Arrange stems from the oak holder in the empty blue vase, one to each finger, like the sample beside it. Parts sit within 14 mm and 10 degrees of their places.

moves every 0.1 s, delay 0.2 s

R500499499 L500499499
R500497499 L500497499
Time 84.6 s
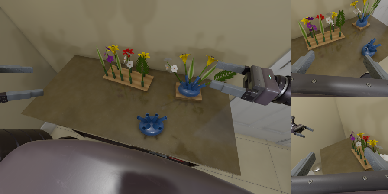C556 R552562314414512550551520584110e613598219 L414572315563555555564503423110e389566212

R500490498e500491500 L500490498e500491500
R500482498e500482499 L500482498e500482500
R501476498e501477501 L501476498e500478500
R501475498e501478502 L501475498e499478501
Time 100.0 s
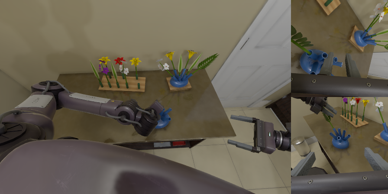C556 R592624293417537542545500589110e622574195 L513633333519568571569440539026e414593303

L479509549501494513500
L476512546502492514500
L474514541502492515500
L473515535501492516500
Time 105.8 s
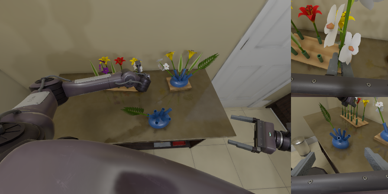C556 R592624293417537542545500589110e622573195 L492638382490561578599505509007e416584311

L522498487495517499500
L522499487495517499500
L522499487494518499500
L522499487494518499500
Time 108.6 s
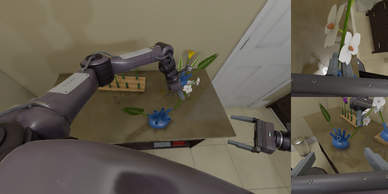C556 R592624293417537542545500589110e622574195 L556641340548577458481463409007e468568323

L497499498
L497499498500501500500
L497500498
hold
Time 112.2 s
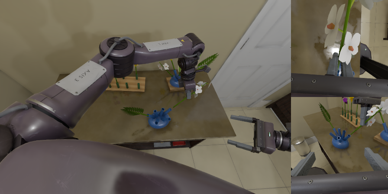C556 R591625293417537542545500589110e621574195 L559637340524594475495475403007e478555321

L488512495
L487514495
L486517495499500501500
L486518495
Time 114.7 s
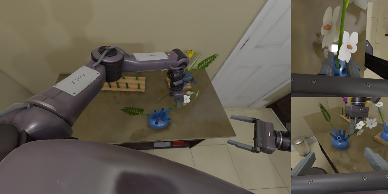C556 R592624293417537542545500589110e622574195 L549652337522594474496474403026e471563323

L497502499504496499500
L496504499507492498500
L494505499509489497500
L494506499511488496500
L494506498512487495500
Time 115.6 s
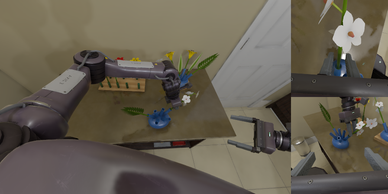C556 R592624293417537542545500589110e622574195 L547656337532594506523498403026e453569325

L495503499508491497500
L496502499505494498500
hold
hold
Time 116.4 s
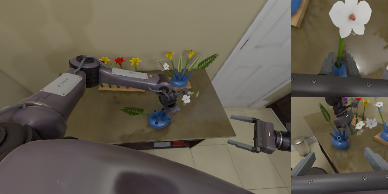C556 R592624293417537542545500589110e622574195 L545659337534590526540511409026e449572324

hold
hold
hold
hold
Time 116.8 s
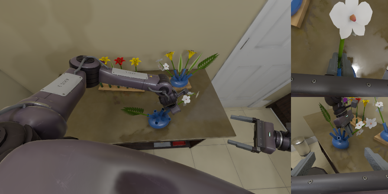C556 R592624293417537542545500589110e622574195 L545659337534590526540512409007e449572324

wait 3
L499500500
hold
hold
L499500499498502499500
L499500499496505498500
L499499499494508498500
L499499498492510497500
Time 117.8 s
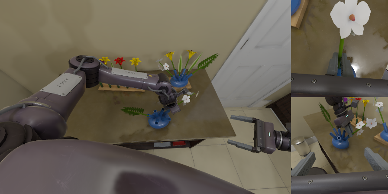C556 R592624293417537542545500589110e622574195 L545659337535591524538509408007e449572325

L499500498490512497500
L499500498489513497500
L500500497489513496500
L500499497489513496500
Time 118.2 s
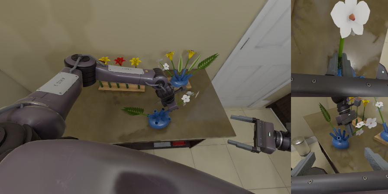C556 R592624293417537542545500589110e622574195 L545659337542591502520493402007e446571325

L499499497489514496500
L499499497490514496500
L499499497490513497500
L499499497490513497500
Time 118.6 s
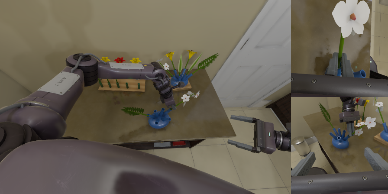C556 R592624293417537542545500589110e622574195 L545659336545587481501478403007e448570325

L499499497490513497500
L499499498491512497500
L499499498493508497500
L499499498496505498500
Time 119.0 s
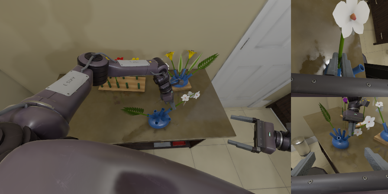C556 R592624293417537542545500589110e622574195 L545659335542579456479462410007e460569324

L499499499498503499500
L499499499
hold
hold
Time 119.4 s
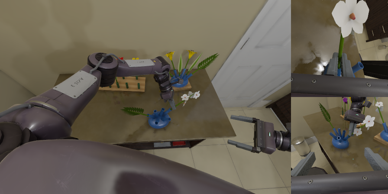C556 R592624293417537542545500589110e622574195 L545659335541576451473458413007e465569323

hold
hold
L499499498
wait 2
L498499497498503499500
L498499496495506499500
L498500497494506499500
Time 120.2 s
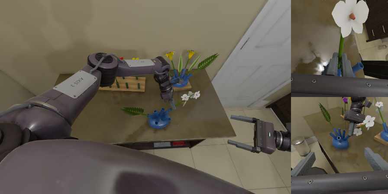C556 R592624293417537542545500589110e622574195 L545658335541576450473458413007e466569323

L499499498495506498519
L499498498
hold
hold
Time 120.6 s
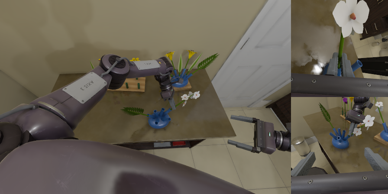C556 R592625293417537542545500589110e622574195 L545658335538571441464452420007e476569320

hold
hold
hold
hold
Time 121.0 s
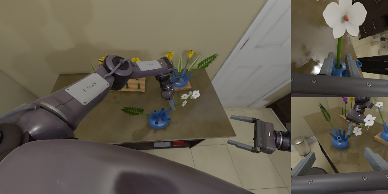C556 R592624293417537542545500589110e622574195 L545658335538571441464453420026e476569320

L498500499500500502500
L497500500500500503482
L498498500500500502500
hold
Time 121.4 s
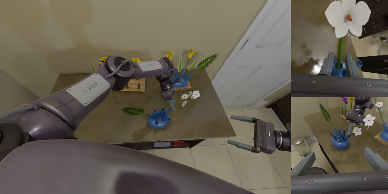C556 R592624293417537542545500589110e622574195 L545659335536572441465452420026e478569319

hold
hold
hold
hold
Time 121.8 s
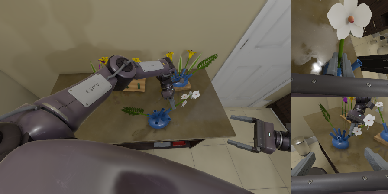C556 R592624293417537542545500589110e622574195 L545658335536572441465451420007e478569319

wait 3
L497499498
hold
hold
L497501497502497501500
L497501498504495502500e487502505
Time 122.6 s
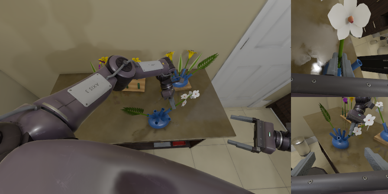C556 R592624293417537542545500589110e622574195 L545658335536572441465451420007e478568319

L497500498505494502500
L497500498506494502500
L497499498505494501500
L498499499503496501519
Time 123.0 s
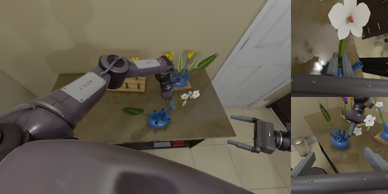C556 R591624293417537542545500589110e621574195 L545658335538577448473456414007e468569322

L498499499502498501500
hold
hold
hold
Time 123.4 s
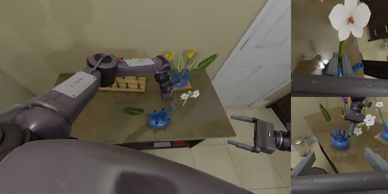C556 R592624293417537542545500589110e622574195 L545658336540580454478460411012e463569323

hold
hold
hold
L496493502
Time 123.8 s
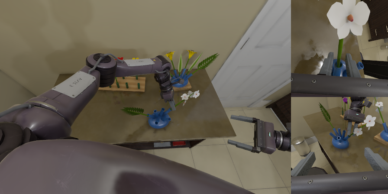C556 R592624293417537542545500589110e622574195 L545658336539580454478460411026e463569323

L491487506
L484482511501497498500
L476481515502495497500
L464485517504492496500e451501503
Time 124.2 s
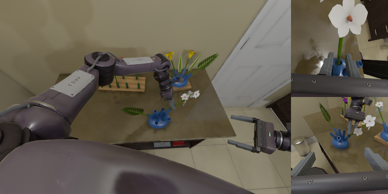C556 R592624293417537542545500589110e622574195 L543656337539580454478460411026e462568324

L456491517505490495500
L451496516506489495500
L451498516506489495500
L452500515505489495500
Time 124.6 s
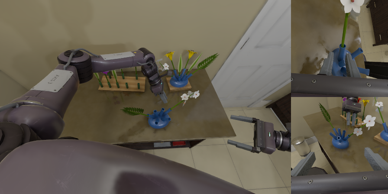C556 R592624293417537542545500589110e622574195 L527650346550579466488467406026e432568324

L451501515505489495500
L451501516506489495500
L450501515506489495500
L450502515506488495500
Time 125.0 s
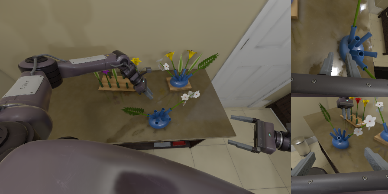C556 R592624293417537542545500589110e622573195 L508650352559578480501475403026e415568317

L450503515506488495500
L451502515506489495500
L451502515506489495500
L451503515505489495500
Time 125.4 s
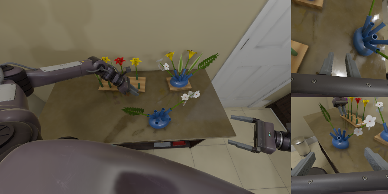C556 R592624293417537542545500589110e623573195 L484651360568574501518484403026e395566302

L450503515506489495500
L450503515506488495500
L450503515506488494500
L450503516506488494500
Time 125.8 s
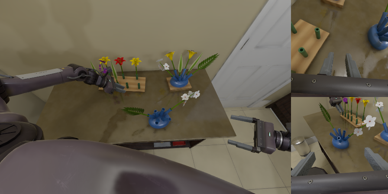C556 R592624293417537542545500589110e623573195 L462652367571568519534491406026e386563292

L450503516506488495500
L450503516506488495500
L450504516507488495500
L451504517507488495500
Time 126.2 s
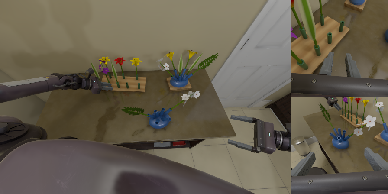C556 R592624293417537542545500589110e623573195 L440654375571559538550495413026e383562287

L452504518506488495500
L456505519506488495500
L463505518506489495500
L476505514505491496500
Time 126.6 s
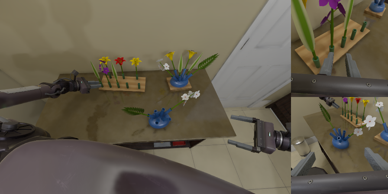C556 R592624293417537542545500589110e623573195 L418656383567550555564498423026e385568287

L490504510504494498500
L498502505502496499500
hold
L500499499500500500500
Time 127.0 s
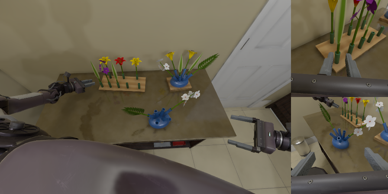C556 R592624293417538542545500589110e623573195 L409658389563542566572500431026e388575287

hold
hold
hold
hold
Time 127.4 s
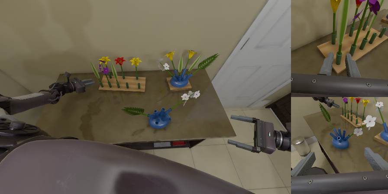C556 R592624293417537542545500589110e623573195 L409658389562542566573499432026e388575287

L501499499
L503499499
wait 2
L503501502
L507503507
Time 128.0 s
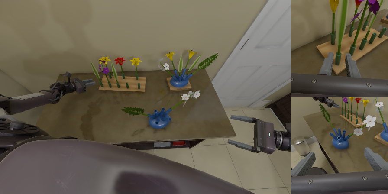C556 R592624293417537542545500589110e623573195 L410658389562542566573499432026e388575287

L512505511
L514507513
L513508513
L511507511
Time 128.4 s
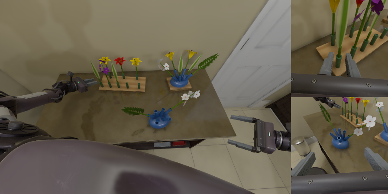C556 R592624293417538542545500589110e623573195 L414661393562542566573499431026e392579291

L508504507
L505502504
hold
hold
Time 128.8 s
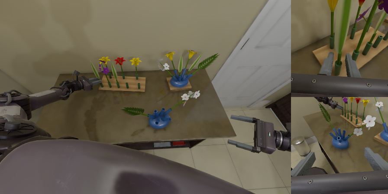C556 R592624293417538542545500589110e623573195 L418664397562542566573499431026e395582293

hold
L500499499500500501482
hold
hold
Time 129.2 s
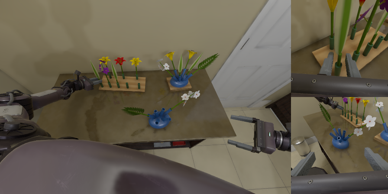C556 R592624293417537542545500589110e623573195 L418664398562543566573500431026e396582294

hold
hold
hold
hold
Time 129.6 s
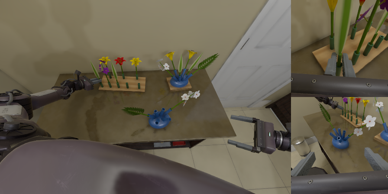C556 R592624293417537542545500589110e623573195 L418664398562543566573500431007e395582294

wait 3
L500493499
L500485499
L500476498
L500470498
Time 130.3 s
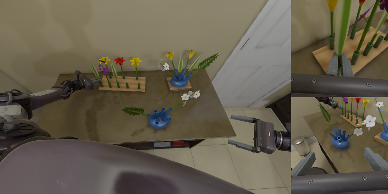C556 R592624293417537542545500589110e623573195 L418662398562543566573500431007e393579293

L500468499
L500470497
L499475489499500500500
L500480479497500501500
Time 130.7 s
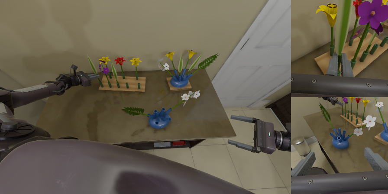C556 R592624293417537542545500589110e623573195 L418650398562543566573500432007e387569290

L504484466494500502500
L512486457493501503500
L523488456493501503500
L532490460493500503500
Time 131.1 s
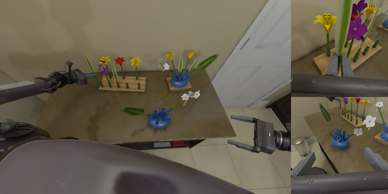C556 R592624293417537542545500589110e623573195 L419642387560549563573497432007e380555281

L540492467493500504500
L545493473494500503500
L547493478496499503500
L547494481497499503500
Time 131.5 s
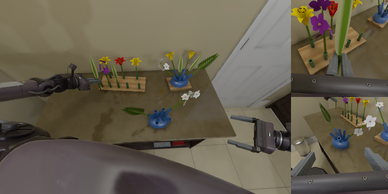C556 R592624293417537542545500589110e623573196 L434638371557558558574495433007e377546275

L549494484498499502500
L550494486498498502500
L549495488499497503500
L549496489500497503500
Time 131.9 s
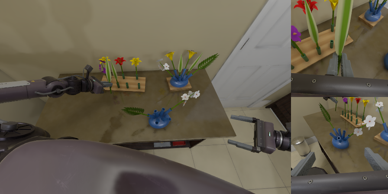C556 R592624293417537542545500589110e623573196 L453636364554562557575495434007e377547276

L550496490500497502500
L550495490500497502500e515527526
L549495490501497502500e521526530
L549496490502496502500
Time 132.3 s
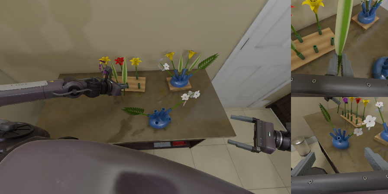C556 R592624293417537542545500589110e623574195 L478634359548565558579497438007e382560286

L549497488502496502500
L549497488502496502500
L548497488503495502500
L547498486504494502500
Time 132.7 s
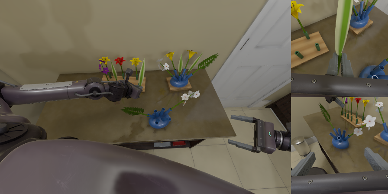C556 R592624293417537542545500589110e623573195 L500632354543565563582501443007e395573299

L546499483504494502500
L545499480504494501500
L540502478505493501500
L532505477505494501500
